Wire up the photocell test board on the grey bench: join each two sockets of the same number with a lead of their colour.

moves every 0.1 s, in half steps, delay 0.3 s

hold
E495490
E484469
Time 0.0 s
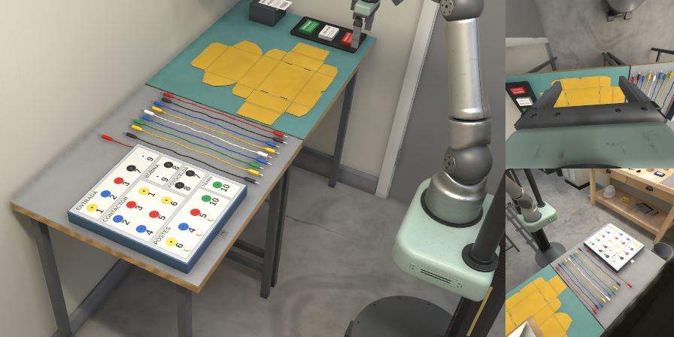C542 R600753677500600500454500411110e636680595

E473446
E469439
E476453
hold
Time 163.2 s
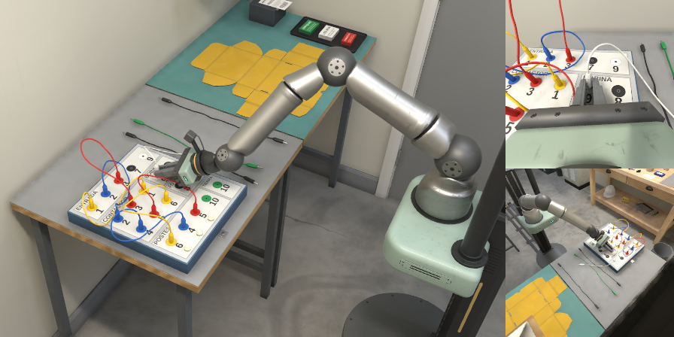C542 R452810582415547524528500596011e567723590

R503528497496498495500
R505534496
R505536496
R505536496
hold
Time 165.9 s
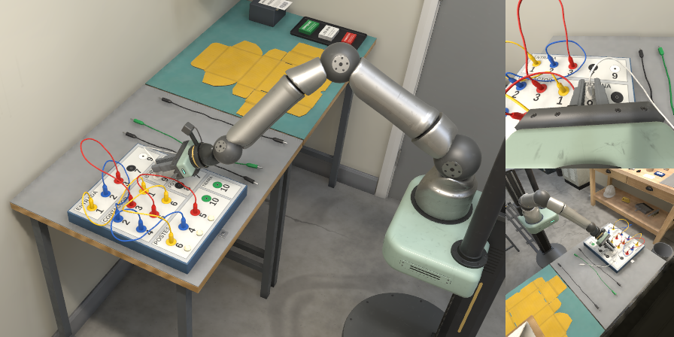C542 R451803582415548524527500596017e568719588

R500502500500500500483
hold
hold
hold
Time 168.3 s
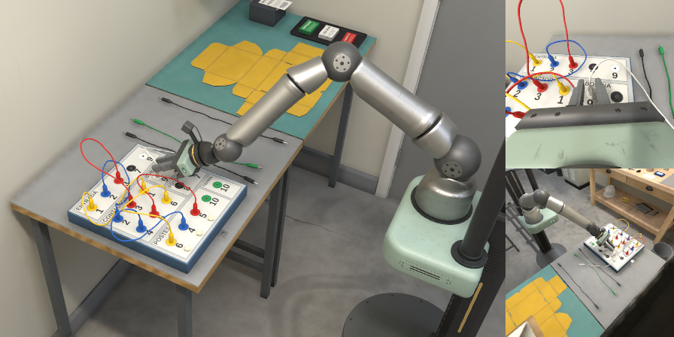C542 R451803582416550523527501596020e569718588

R537474489499500498500
R552460486498500494500
R562444485497498486500
R562438483497496478500
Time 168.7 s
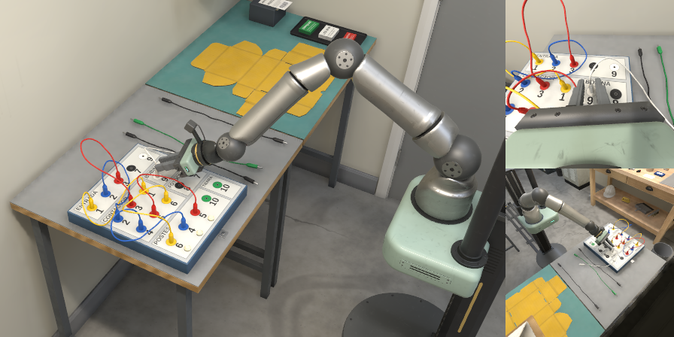C542 R453802581416550523527501596020e570716588

R554444485496494476500
R544456491496496476500
R527472499495496479500
R515488501495496480500e512488498
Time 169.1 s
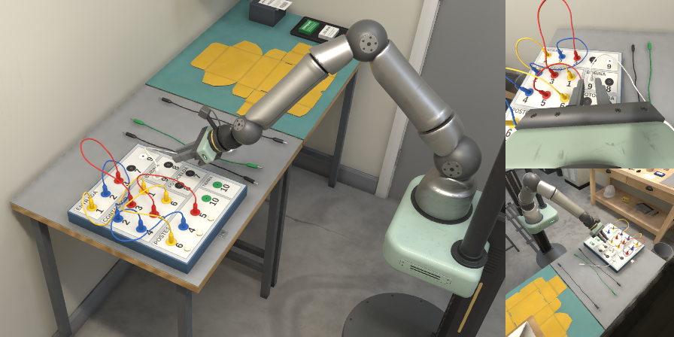C542 R467789577422560520525500597020e580700582

R510502509497496480500
R510508511496494476500
R512508515496494472500
R515512524496492463500
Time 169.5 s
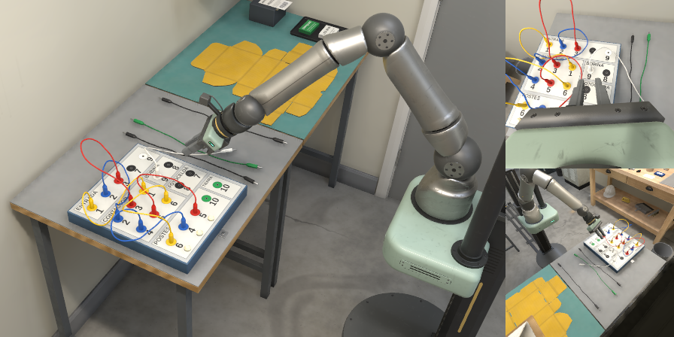C542 R473784577432572516522499598020e587691574

R520516533497486454500
R530518551498478446500
R539520569501472441500
R544522589506466443500
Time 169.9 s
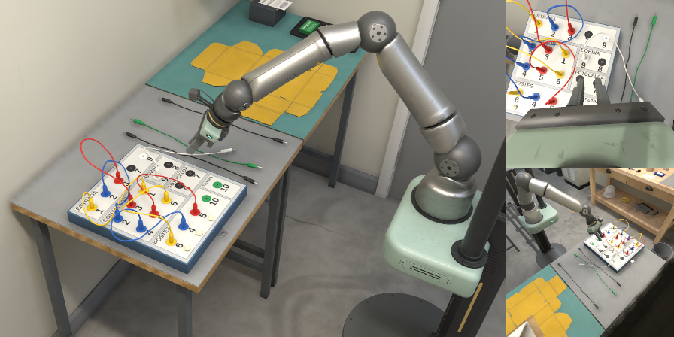C542 R476786581451587510516497599020e586697589

R545524599511462447500
R545522599516464448500
R541524587518470449500
R536530566518478454500
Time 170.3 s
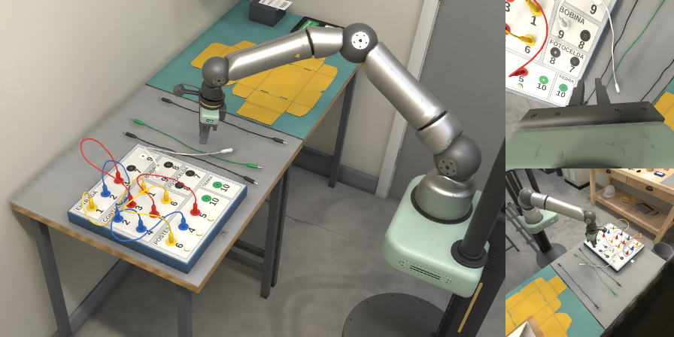C542 R484790598490599505491494599020e580712600

R528532545515488465500
R517528524510494480500
R510520509505496490500
R504510505
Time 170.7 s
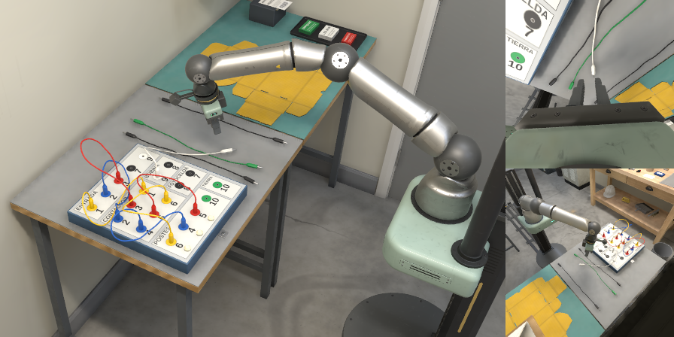C542 R493796614523596517469491595020e570726598

R503504501504500499500
hold
hold
hold
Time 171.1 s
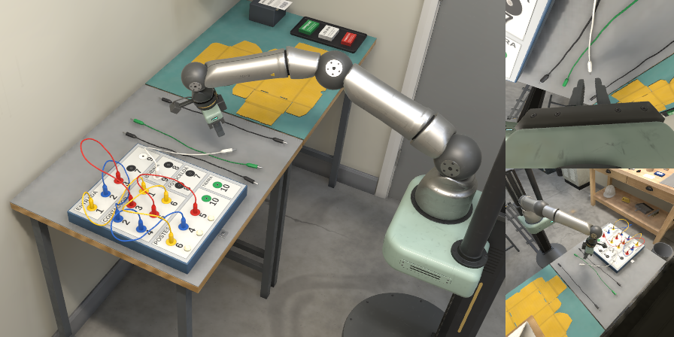C542 R495800617529594520466490594020e567731597

R503512503499502496500
R506524506497502492500
R512544511495504487500
R518558515494506483500
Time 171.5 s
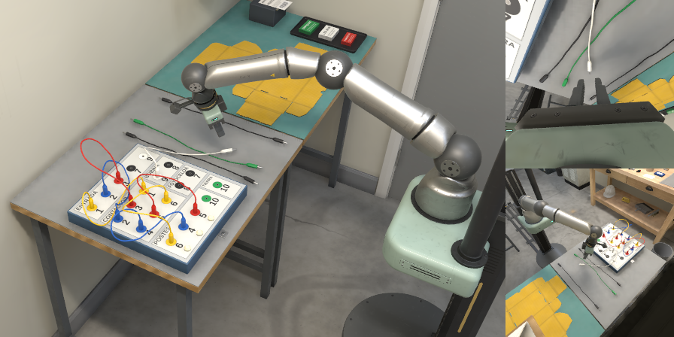C542 R495800617529593521467489594020e567730597

R519566517494506483500
R518560515495504487500
R513550508497502492500
R508540506
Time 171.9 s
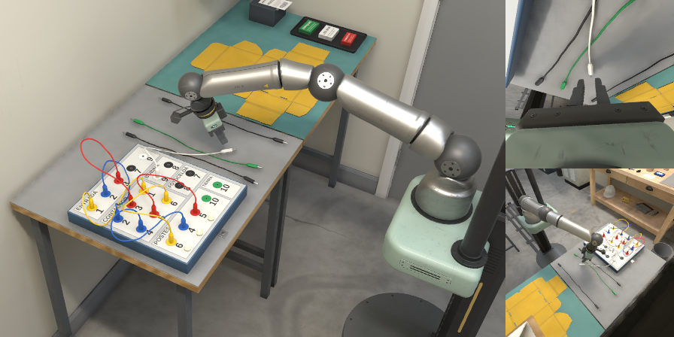C542 R498811620540590516469497595020e563740596

R505526502499500498500
R503514501
R502506499
hold
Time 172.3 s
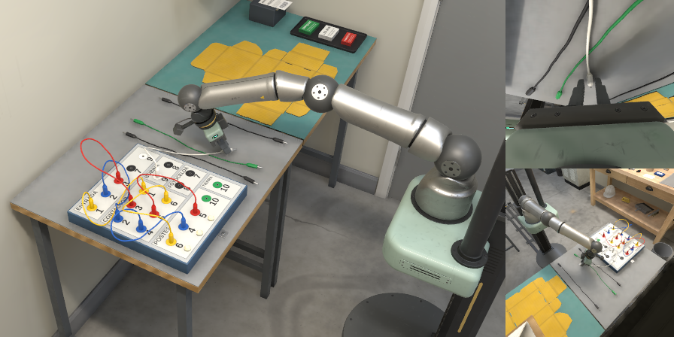C542 R501820621544589514471500596020e561749597

R500500500
hold
R500500500500500500480
hold
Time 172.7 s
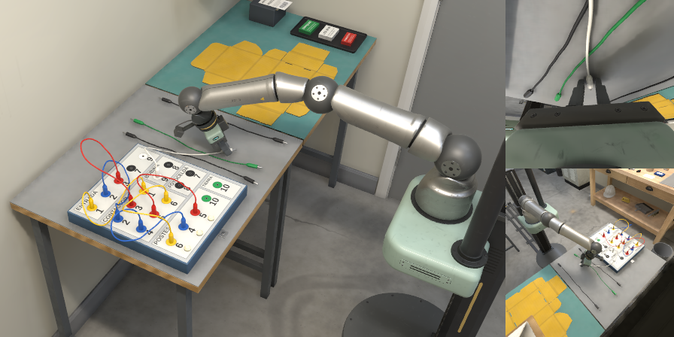C542 R501822621545588514471500596020e561750597

hold
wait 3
R497488499501500502500
R490472497499500504500
R480446492498500511500
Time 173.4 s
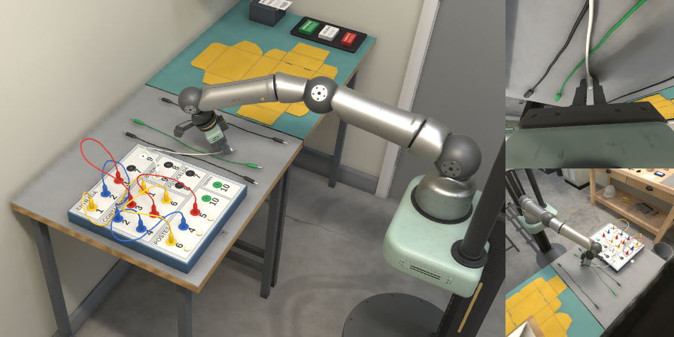C542 R501822621545588514471500596011e561750597

R468428488493502517500
R451418481490502527500
R435418476490502533500
R424416471488502540500
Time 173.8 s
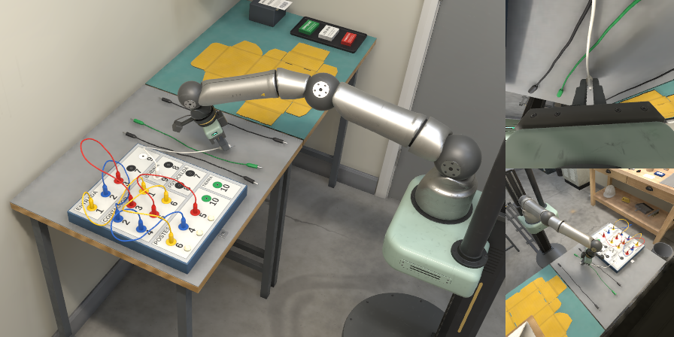C542 R499816621541590513470500596011e562746597

R415420470488502544500
R407434469485502550500
R393450467482502559500
R381468467481502566500
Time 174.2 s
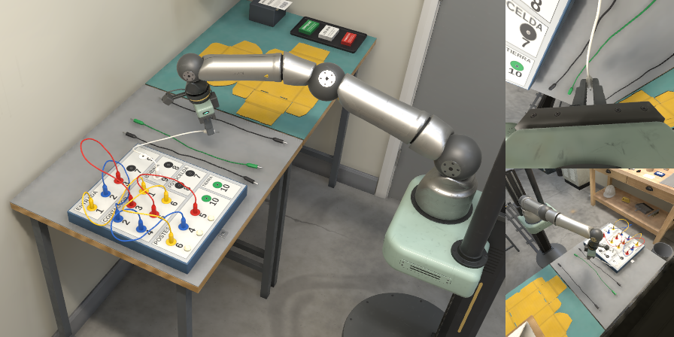C542 R485798615518598505472500596011e564738596

R374478467480502570500
R376488467481502572500
R392494474482502570500
R426516483484502558500e526524550
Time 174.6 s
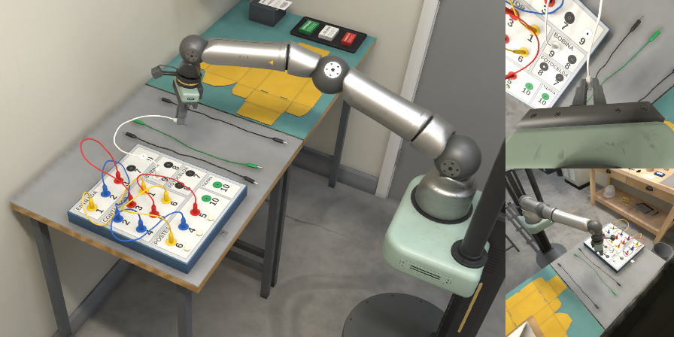C542 R463786609476597493474500596011e566734597

R463542490487500549500e531526559
R490560497489500542500
R504572501489500536500
R509568501492500526500
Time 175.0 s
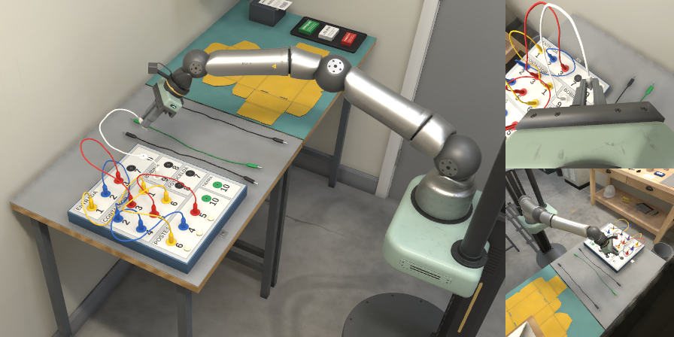C542 R440785603434573483475500597011e569738605

R507554502494500519500
R504540499
R503532501499500504500
R499526498
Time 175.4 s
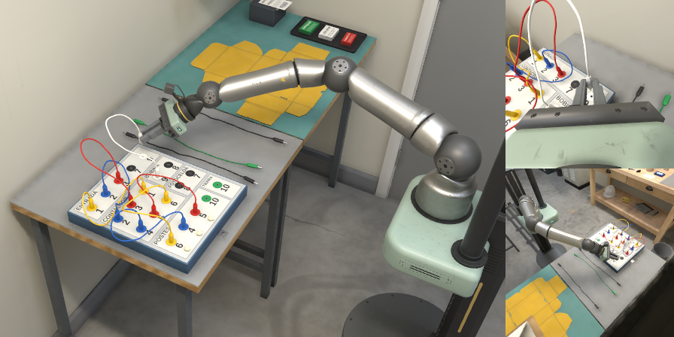C542 R439799603417551479475500597011e576748617

R500524500
R500516500
R500508500
R500506500
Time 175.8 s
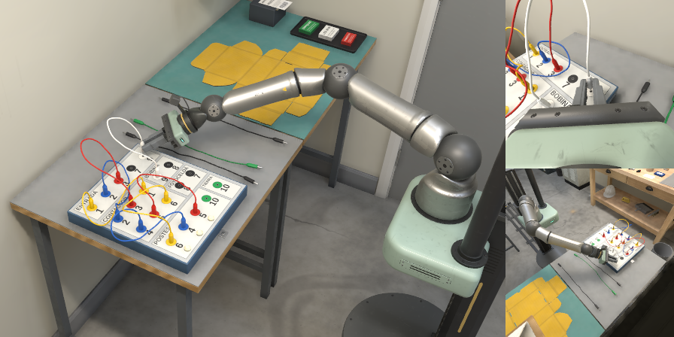C542 R440806603414546478475500597011e577755620

hold
hold
R502514499499500496500
R503524497500498494500
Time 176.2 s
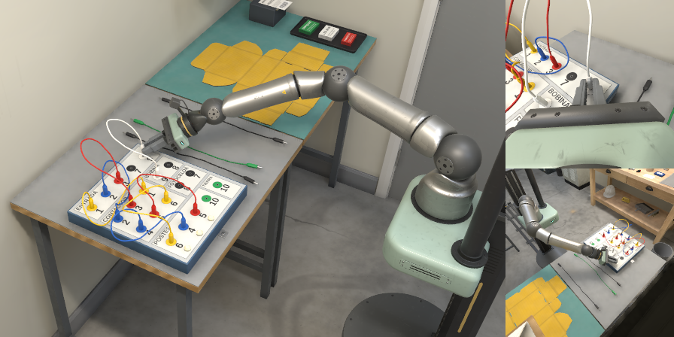C542 R440808603414546478475500597011e577756620

R503528497
R503530497
R503524497
hold
